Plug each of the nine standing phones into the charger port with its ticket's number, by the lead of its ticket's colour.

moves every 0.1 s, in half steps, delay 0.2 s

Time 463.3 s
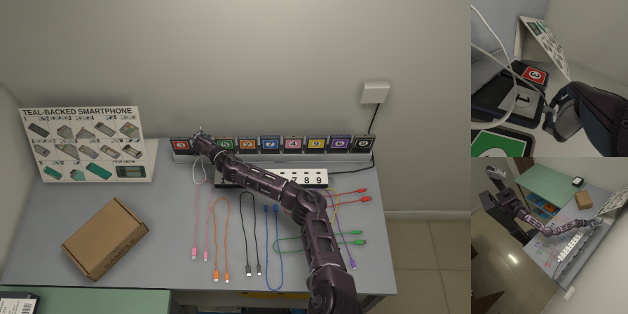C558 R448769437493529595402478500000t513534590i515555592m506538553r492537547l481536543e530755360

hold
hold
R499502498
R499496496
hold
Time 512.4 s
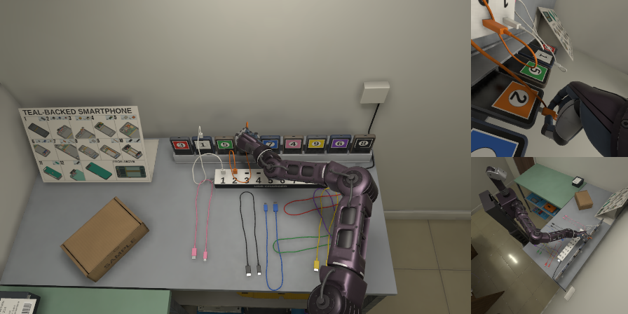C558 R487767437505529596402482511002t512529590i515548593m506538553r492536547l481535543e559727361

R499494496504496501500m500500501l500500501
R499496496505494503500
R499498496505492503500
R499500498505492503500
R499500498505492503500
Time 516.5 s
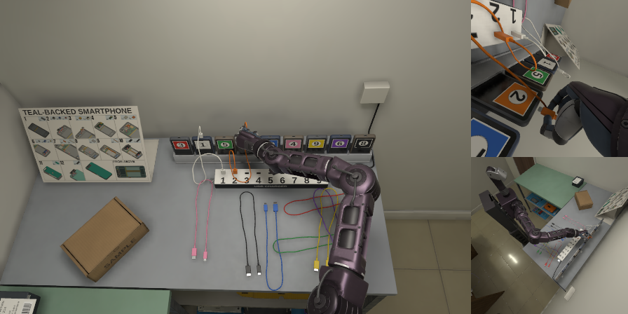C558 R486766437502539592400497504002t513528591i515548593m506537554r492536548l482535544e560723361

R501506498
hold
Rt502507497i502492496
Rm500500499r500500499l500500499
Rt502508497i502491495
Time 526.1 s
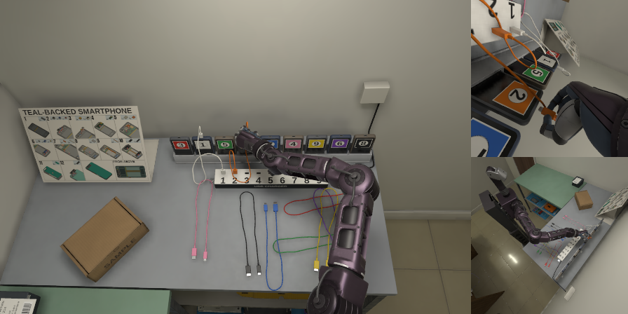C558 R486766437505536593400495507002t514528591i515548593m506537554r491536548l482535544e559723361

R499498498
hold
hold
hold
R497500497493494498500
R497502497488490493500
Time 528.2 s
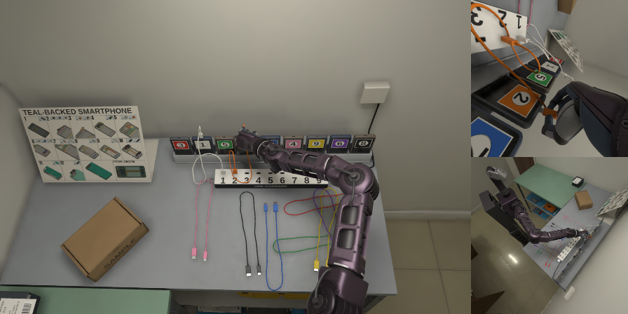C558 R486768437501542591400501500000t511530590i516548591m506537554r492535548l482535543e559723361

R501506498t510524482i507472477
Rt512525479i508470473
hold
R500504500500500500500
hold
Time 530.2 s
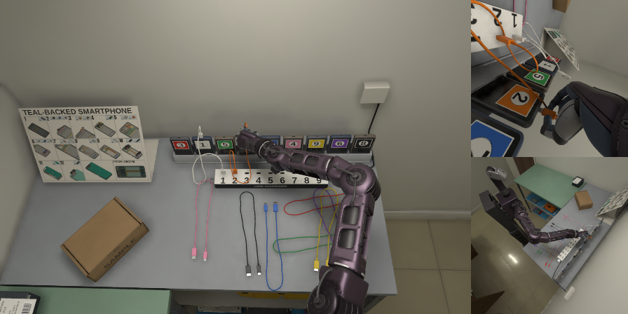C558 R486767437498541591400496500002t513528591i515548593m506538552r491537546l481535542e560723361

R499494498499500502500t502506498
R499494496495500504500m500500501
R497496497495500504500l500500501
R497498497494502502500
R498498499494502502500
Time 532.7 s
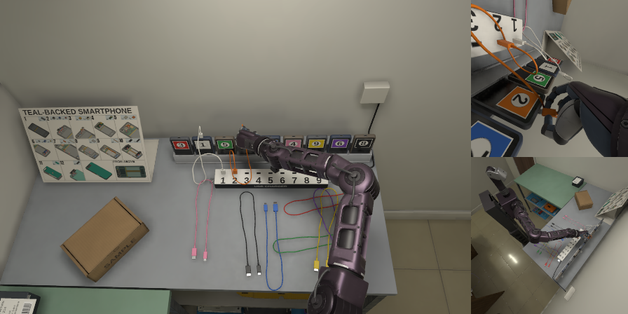C558 R486768437499546589400498500001t512529591i522547593m506538553r491536547l482535543e559721361

R502504499501500504500i503480485
R502506499500500508500
R501508498500500508500l500500499
R501512498500500506500
R500512500499500504500
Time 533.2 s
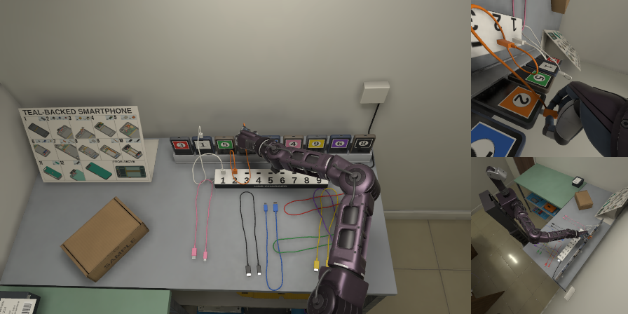C558 R486768437498546589400496500001t510529590i515548593m506538553r491536547l481535543e559722361

hold
hold
R500508500
hold
R500504500t509516491i504483489
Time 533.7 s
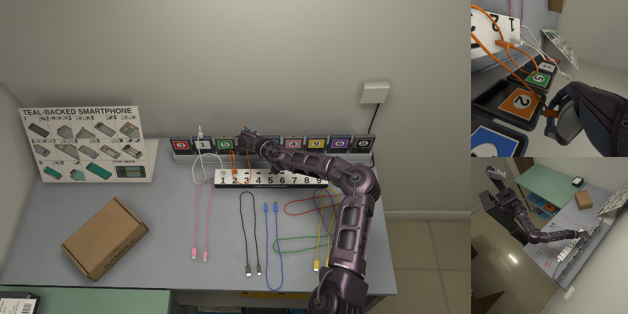C558 R486769437497546589400492500000t508530590i516547592m506538553r491536547l481535543e560723361

R500500500t508515492i503485490
R499494498t508513494i503486492
R498490499i503487492
R498490499t507512494i503487493
R499492498502500501500t505511495i502489494
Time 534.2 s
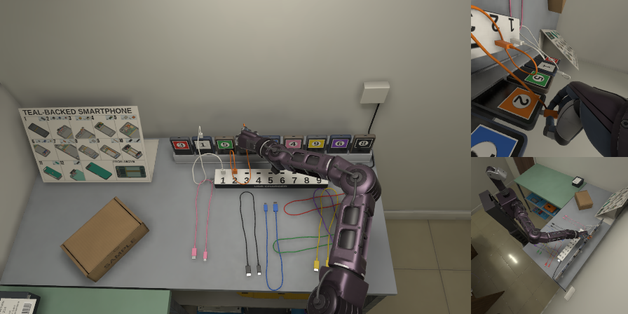C558 R486768437497546589400492500001t509529590i515547592m506538553r491536547l481535543e560723361

R499494496t504507497i502492496r500501499
Rt503506497i501493496
Ri499493496r500500501l501500501
Rm500500501
hold
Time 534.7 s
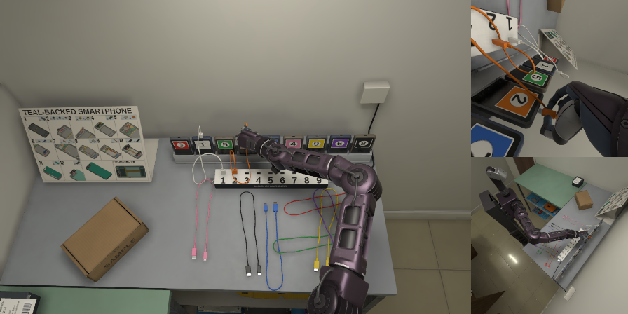C558 R486767437497545589400492500002t513528591i516548593m506538553r491537547l481535542e560722361

hold
R498496499499502498500
R498496499497504497500
R496498499496506495500
R496498499496506495500
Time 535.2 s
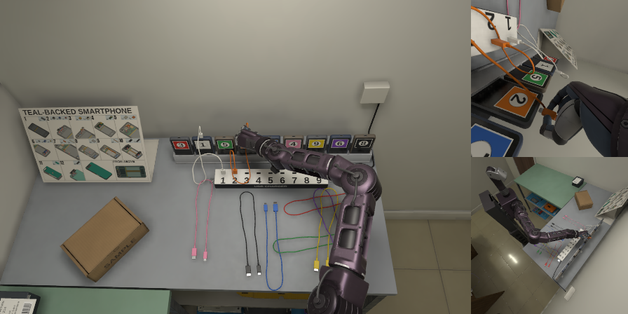C558 R486767437497546589400492501003t514528591i515548593m506538554r491536548l482535543e560722361

hold
hold
hold
R499500498499498498500t501508497i501492496m500499501r500499501l500499501
R499502496499496496500t502513494i503487492
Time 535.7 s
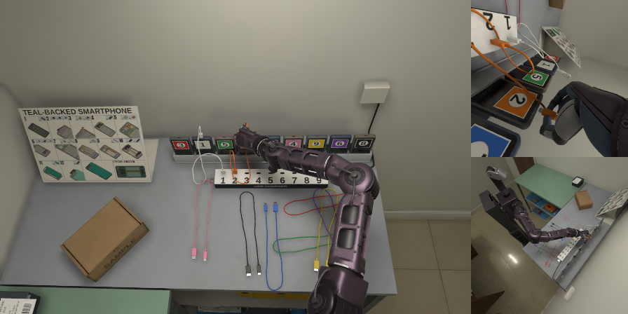C558 R486767437501548588400495504003t514528591i515548593m506538554r491536548l482535543e559721361

R499500498501496496500t503519490i504483488
R499500498i504482488m500501499r500501499l500500499
Rl500501499
Rr500501498
Rm500500499
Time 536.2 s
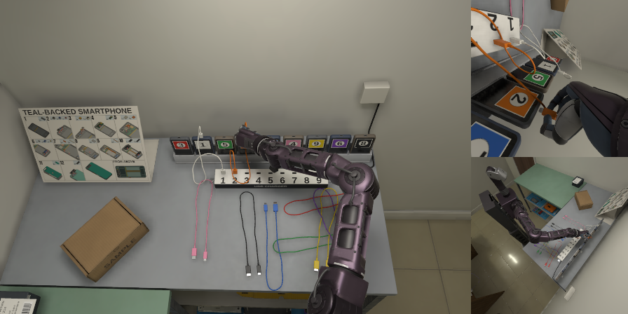C558 R486767437501548588400497502001t513528591i515547593m506537554r491536548l482534544e559721361

hold
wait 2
R501500498499504504500
R501502498500510506500
R501504496500510508500
R499504496500510506500
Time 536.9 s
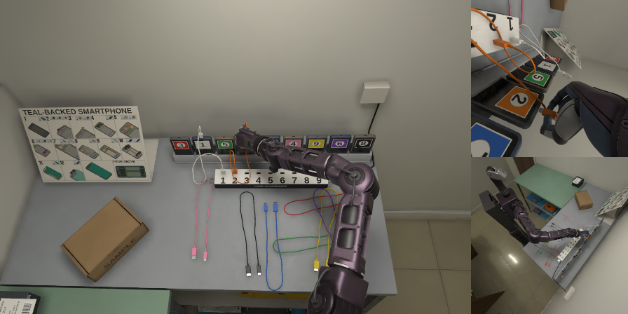C558 R486767437501548588400496504002t513528591i515547593m506538553r491536547l481535543e559721361

Rt504520488i504481486
Rt505523485i505479483
Rt506525483i506476480
Rt507528479i507475476
Rt507530476i507473473
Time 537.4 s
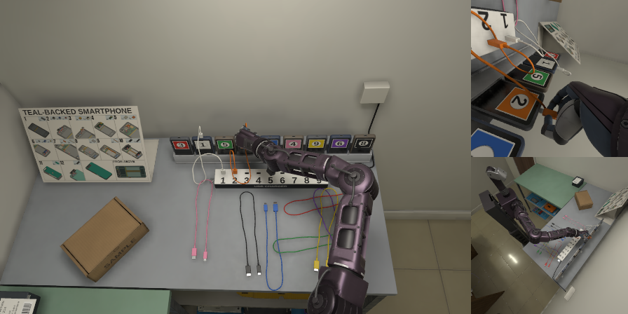C558 R486768437504548588401492509001t512529591i515547593m506538553r491536547l481535543e559723361

Rt508531473i508472470
hold
R498498499t509528477i507473475m500500499r500500499l500500499
Rt509524482i506475481m500501498r500501498l500501498
R498498501t508518488i505478485
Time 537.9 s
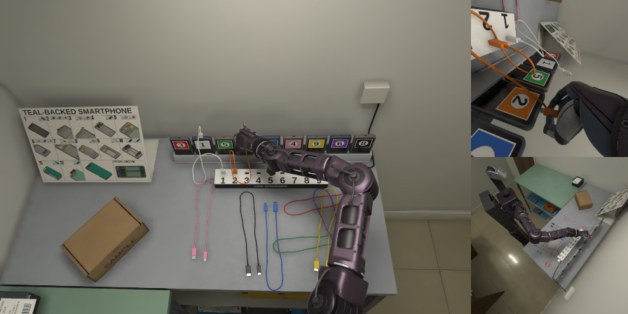C558 R486768437504548587401492509000t509532589i516549591m506538553r491536547l481535543e559723361

R499500498t507514492i503481489
Rl501500500
hold
Ri503482488m500499501r500500501l501499501
hold
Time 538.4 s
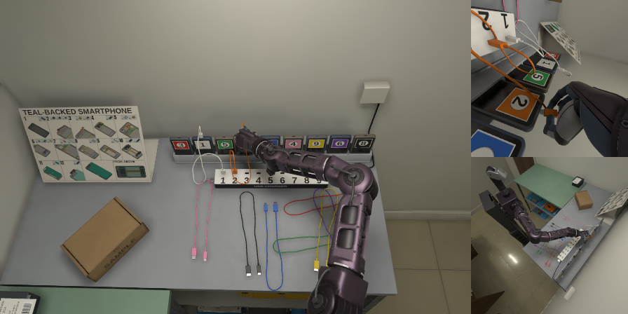C558 R486768437504548588401492509000t510531589i516548593m506539551r492537546l481536541e558723361

hold
hold
R499496498t506513494i502485491
R499492498t506511496i502487493
R499488498t505509497i501489494
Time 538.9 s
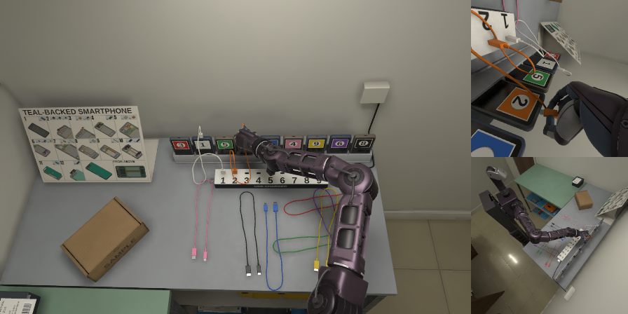C558 R486768437504548588401492509000t510530589i516548593m506538552r492537547l482535542e558723361

R499486496t505508497i501490494
Rt504507497i499491495
Ri497493495
Rt504506498
Ri501492496m500500501r500499500
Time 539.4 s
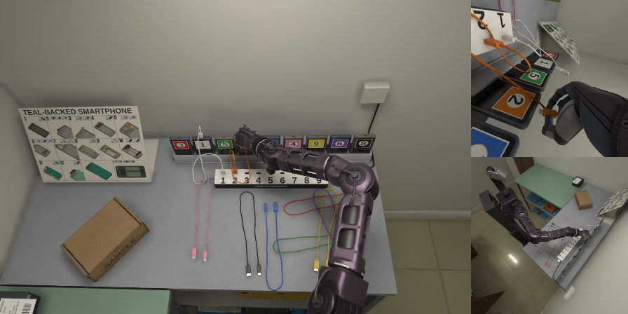C558 R486766436504548588401492509001t512529590i516548593m506538552r492537547l482535542e559722361

Rl500500501
R498492492i500493496r500499501
R499480484496500499500m500500501
R500474458492498500500t501507497
R498480425484498501500m500500501
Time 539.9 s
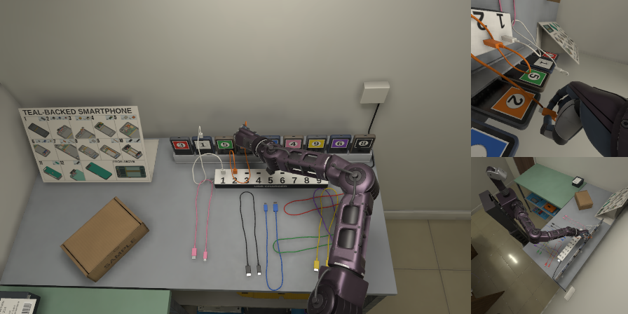C558 R486766436504548587401492509002t513528591i516548593m506538553r492536547l482535543e559722361

R497488394477498501500r500500501
R497494373470498499500e531454478
R497500361466498500500t502508497i502491495r499500500
R496504359463498501500t502509496m500500499
R491516369456496501500t502510496i502490494r500501499
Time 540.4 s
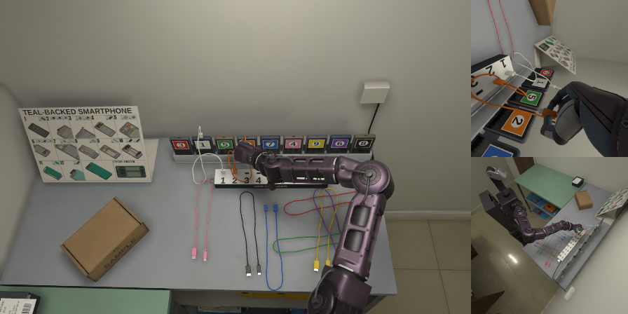C558 R485762414503563578401494509002t513528591i515548593m506538554r492536548l482535543e565712357

R483534390448496499500t502511495i501489493
R475550411441496499500
R472560423437496500500t503511495r500500499
R471560427437494500500i495491495
R473560427438494502500e472528519
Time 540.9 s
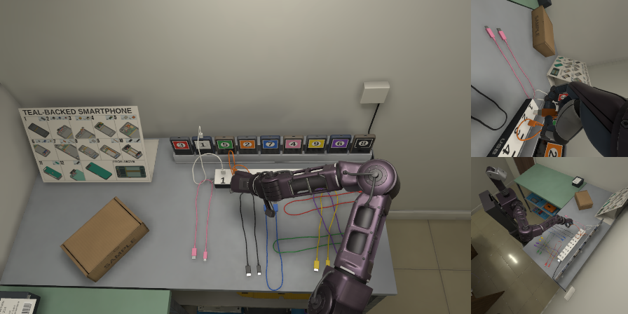C558 R482770386501588547400497508000t511529591i522546592m506538553r492536548l482535543e566706355

R473558427438496502500
R473560427437496500500t504508497i498490494
R474560429437496500500t504505498i498492495
R473562427437496500500t504504499i499493496
R474564430442496501500m500500501r500500501
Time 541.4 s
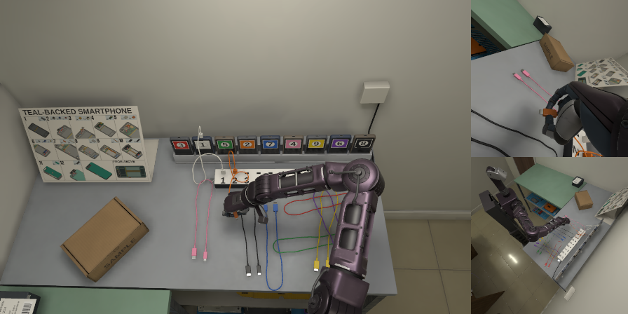C558 R476784369499600502400499506000t511530590i517548594m506538553r492536547l482535543e560713360

R477568440450496501500
R485566457465498500500r500499501l500499501
R492556475482500501500
R497536490494500500500
R499518496
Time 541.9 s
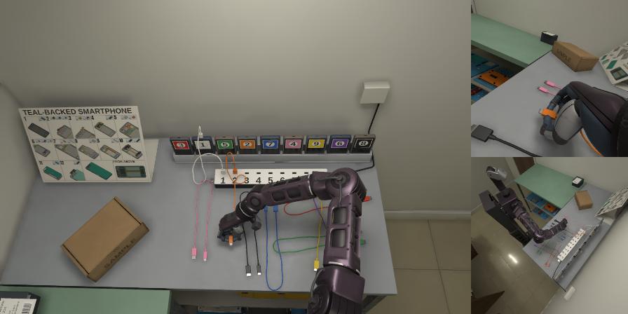C558 R470801352499590457400500502003t513528591i515548593m506538554r492536548l482535544e553731363

R499504498
hold
hold
R499508498
R499518498
R499524498
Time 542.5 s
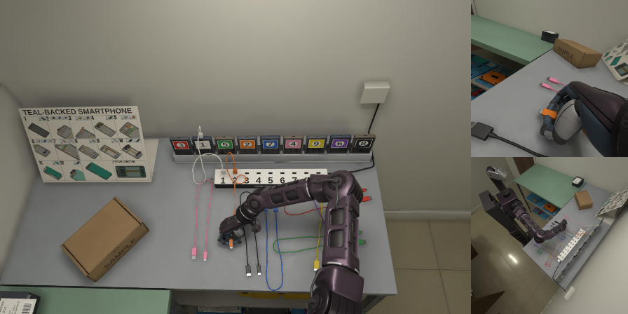C558 R470805352499590456400500502003t513528591i515548593m506538554r492535548l481534544e551734363

R499524498
R499516498
hold
Rt501507497m500500501
hold
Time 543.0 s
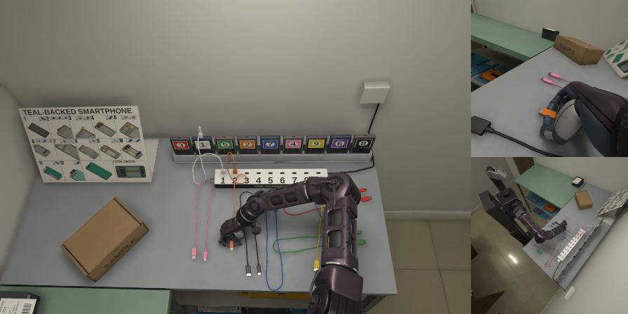C558 R470810352499590456400500502003t514528591i515548593m506538554r492535548l481534544e550737363

hold
Rt501506498i501495497r500500501
Rt501502499i500500498m500499503r500500503l501500501
Rt501497499i499506498m500499505r500499503l501499505
Rt501496500i499507499m500500505r500499506l500499503
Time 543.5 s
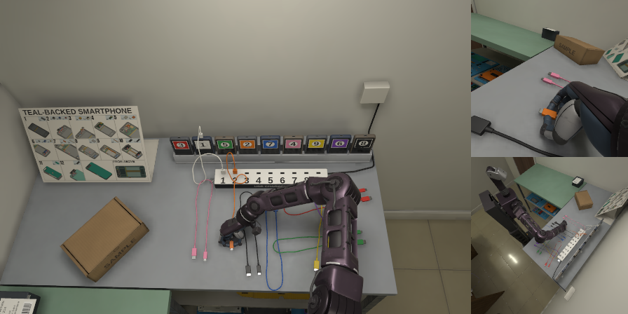C558 R470810352499590456400500502002t513528591i515548593m506538555r492535548l481534544e550737363

Rt501495500i499506499m499500505
Rt501497500i500503500r500499503l500500501
Rt500499500m500500502r500500501
hold
Rl500500501
